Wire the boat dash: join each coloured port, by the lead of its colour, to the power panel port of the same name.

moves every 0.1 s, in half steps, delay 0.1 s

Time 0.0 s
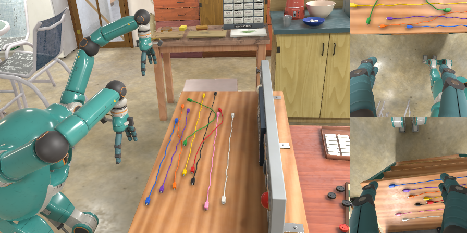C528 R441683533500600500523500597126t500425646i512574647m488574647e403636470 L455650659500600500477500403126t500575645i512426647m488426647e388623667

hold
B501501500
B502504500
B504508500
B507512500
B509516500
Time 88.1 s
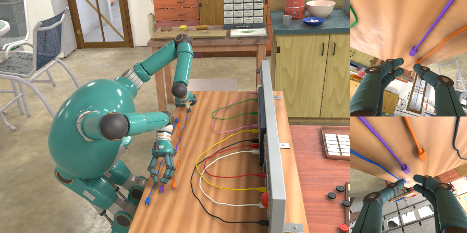C528 R470713523488568428586471458019t500481645i512518647m488518647e441644507 L498711675512568572405529488020t500519645i512482647m488482646e498637699

hold
hold
hold
hold
R501514503 L501516498500498500500
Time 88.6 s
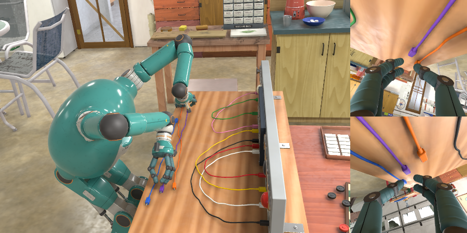C528 R470714523488569428586471458019t500481645i512518647m488518647e441644507 L498712675512568572405529488020t500519645i512482647m488482646e498637699

R503528503500502500500 L501530498
R503532503 L500534500500498500500
R501528503 L500528500
R498516499 L500516500
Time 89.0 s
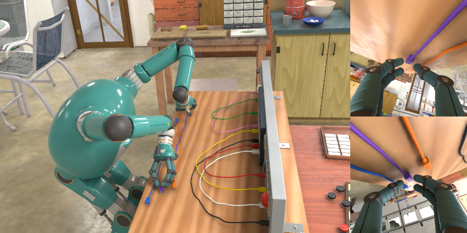C528 R471719524487569428586472457019t500481645i512518647m488518647e444646508 L498718675511568572405529486020t500519645i512482647m488482646e500640697

hold
Rt500499501
Rt500498501
Rt500502501i500495500m500495500 Lt500497500i500505499m500503500
R501504498t500504501 L500502500t500496500i500506499m500504500
Ri500495500m500494500 L500504500t500496500m500504500
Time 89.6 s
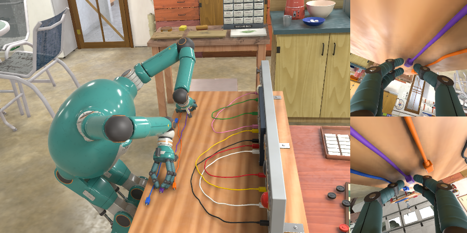C528 R471720524487569428586472457018t500482645i512517647m488517647e444646508 L498719675511568572405529486019t500518645i512483647m488483646e501641697

Rt500505500i500494500m500494500 L500504500t500496500i500505500m500504500
R503504499t500505500i500494500m500494500 Lt500496500i500504500m500504500
Rt500501500i500499500m500494500 L501502498t500496500i500499500m500504500
Ri500500499m500494500 Lt500501500i500499500m500504500
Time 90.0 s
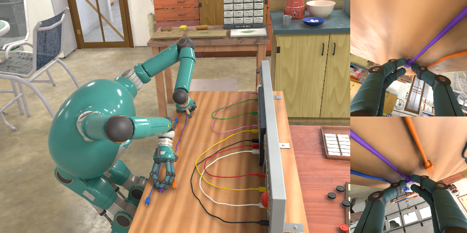C528 R471720524487569428586472457007t500487646i512513648m488510647e444647508 L498719675511568572405529486009t500514645i512488647m488487646e501641696

Rt500506497i500493497m500497498 L500502500m500505500
R500504500t500514493i500486494m500492495
Rt500522489i500480492m500486492 Lm500505500
Rt500523488i500479491m500486493 Lt500497499i500504499m500502499
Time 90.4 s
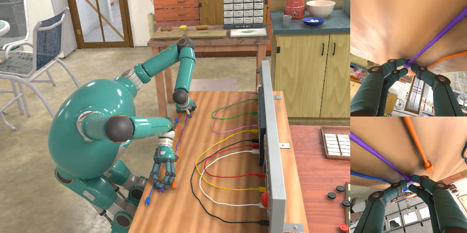C528 R471720524487568428586471457003t500489645i512513647m488506646e445647508 L498720675511568572405529486007t500513645i512486647m488492646e501641696

Rt500521489i500478490m500491496 Lt500488495i500511496m500508496
Rt500518490m500493496 Lt500480490i500517493m500514492
Ri500476489 Lt500486493i500513494m500509495
Lt500486493i500516493m500506497
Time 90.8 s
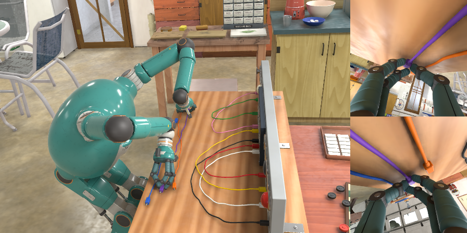C528 R471720524487568428586471457000t500492644i512514647m488499642e445647508 L498720675511568572405529486001t500510644i512487647m488498644e501641696

R501500498 Lt500493497i500513495m500501500
R503496499500496500500 L503494499500502500500t500496499i500511496m500498501
R506486500500492500500t500516492i500478490m500495498e495490502 L503484497500508500500t500495498m500499500
R513462505500480500500t500510496i500483493m500499500e483476501 L509460492500520500500t500495498m500499500
